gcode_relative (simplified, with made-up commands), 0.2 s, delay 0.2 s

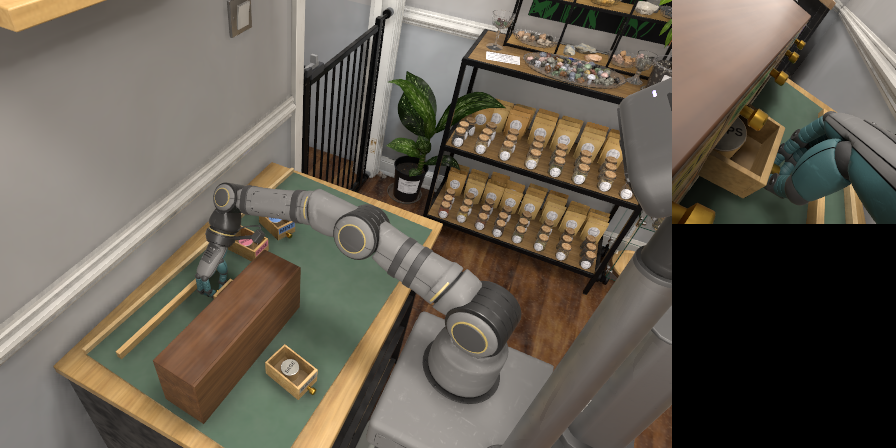R 603 53 66, -16 0 -99, 22 98 -3, 7, tips 12 29 104, 17 50 105, 4 46 104. Base. Camera 98 594 939, 29 -68 -68, -89 -45 7

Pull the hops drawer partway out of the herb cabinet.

G91 G1 X-0.8 Y0.1 Z-0.2 A0.2 B0.3 C0.0 S0.0
M100 (thumb) 0.7 -1.1 0.9
